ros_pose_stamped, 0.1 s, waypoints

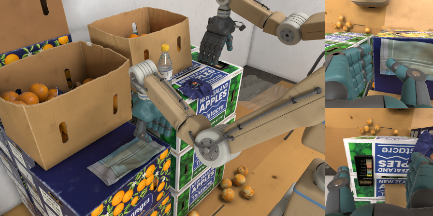R 681 -311 1003, -1 0 -100, 0 100 0, 156, tips 0 -96 181, 43 93 184, 14 93 184, -14 93 184, -43 93 184. L 575 250 888, 0 -14 -99, -9 99 -14, 38, tips 0 33 180, 43 -30 184, 14 -30 184, -14 -30 184, -43 -30 184. Camera -17 809 1569, 57 -59 -57, -72 -70 0
right_pose: {position: {x: 0.6815, y: -0.3106, z: 1.0027}, orientation: {x: 0.001, y: -1.000, z: 0.000, w: 0.003}}
right_gripper: {position: 0.1564}
right_thumb: {thumb_x: 0.0000, thumb_y: -0.0959, thumb_z: 0.1806}
right_index: {index_x: 0.0427, index_y: 0.0930, index_z: 0.1836}
right_middle: {middle_x: 0.0142, middle_y: 0.0930, middle_z: 0.1836}
right_ring: {ring_x: -0.0142, ring_y: 0.0930, ring_z: 0.1836}
right_little: {little_x: -0.0427, little_y: 0.0930, little_z: 0.1836}
left_pose: {position: {x: 0.5750, y: 0.2499, z: 0.8879}, orientation: {x: 0.043, y: -0.997, z: 0.069, w: 0.003}}
left_gripper: {position: 0.0375}
left_thumb: {thumb_x: 0.0000, thumb_y: 0.0330, thumb_z: 0.1801}
left_index: {index_x: 0.0427, index_y: -0.0303, index_z: 0.1837}
left_middle: {middle_x: 0.0142, middle_y: -0.0303, middle_z: 0.1837}
left_ring: {ring_x: -0.0142, ring_y: -0.0303, ring_z: 0.1837}
left_little: {little_x: -0.0427, little_y: -0.0303, little_z: 0.1837}

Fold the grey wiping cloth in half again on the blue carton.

right_pose: {position: {x: 0.6816, y: -0.3105, z: 1.0033}, orientation: {x: -0.001, y: -1.000, z: -0.001, w: 0.001}}
right_thumb: {thumb_x: 0.0000, thumb_y: -0.0958, thumb_z: 0.1806}
right_index: {index_x: 0.0427, index_y: 0.0928, index_z: 0.1837}
right_middle: {middle_x: 0.0142, middle_y: 0.0928, middle_z: 0.1837}
right_ring: {ring_x: -0.0142, ring_y: 0.0928, ring_z: 0.1837}
right_little: {little_x: -0.0427, little_y: 0.0928, little_z: 0.1837}
left_pose: {position: {x: 0.5771, y: 0.2599, z: 0.8727}, orientation: {x: 0.040, y: -0.996, z: 0.074, w: -0.001}}
left_gripper: {position: 0.0387}
left_thumb: {thumb_x: 0.0000, thumb_y: 0.0334, thumb_z: 0.1808}
left_index: {index_x: 0.0427, index_y: -0.0307, index_z: 0.1836}
left_middle: {middle_x: 0.0142, middle_y: -0.0307, middle_z: 0.1836}
left_ring: {ring_x: -0.0142, ring_y: -0.0307, ring_z: 0.1836}
left_little: {little_x: -0.0427, little_y: -0.0307, little_z: 0.1836}
